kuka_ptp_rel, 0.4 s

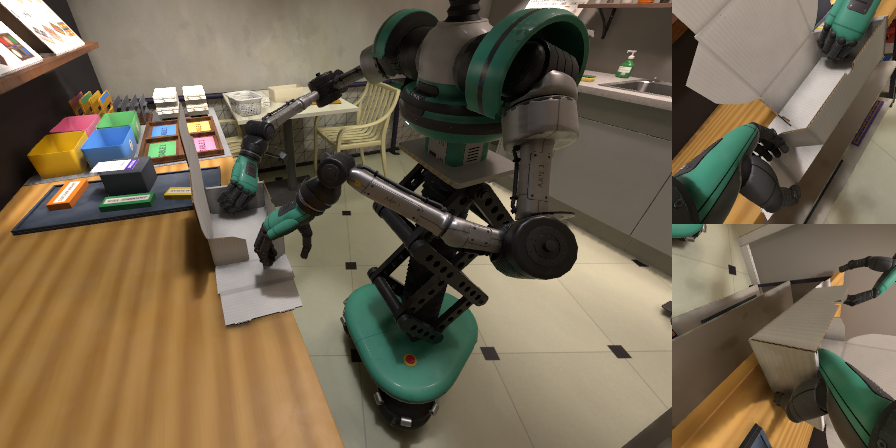R joints 55 48 -68 95 65 -39 -71, 574 -140 844, 68 -12 -72, -8 97 -23, 3, tips 16 39 123, 20 58 124, 4 56 124, -12 53 121, -28 58 109. L joints 23 40 -29 118 33 -75 21, 472 153 875, -2 1 -100, -94 35 2, 49, tips 15 -14 124, 21 -78 125, 4 -79 125, -13 -80 122, -28 -82 109. Torso joints 278. Base. Camera 543 658 1291, -27 -78 -57, -94 33 0

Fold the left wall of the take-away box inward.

R: PTP_REL {A1 -0.01, A2 0.03, A3 0.00, A4 0.10, A5 -0.10, A6 -0.02, A7 0.11}
R: GRIP(0.0)
R: SET_index({index_x 0.2, index_y -1.7, index_z -1.8})
L: PTP_REL {A1 5.03, A2 -11.84, A3 -6.97, A4 -4.12, A5 -16.80, A6 -9.31, A7 15.24}
L: GRIP(47.6)
L: SET_thumb({thumb_x -0.1, thumb_y -2.3, thumb_z 0.0})
L: SET_index({index_x -0.1, index_y 1.8, index_z 0.0})
L: SET_middle({middle_x 0.0, middle_y 2.2, middle_z 0.0})
L: SET_ring({ring_x 0.0, ring_y 2.9, ring_z 0.0})
L: SET_little({little_x 0.0, little_y 2.0, little_z 0.0})
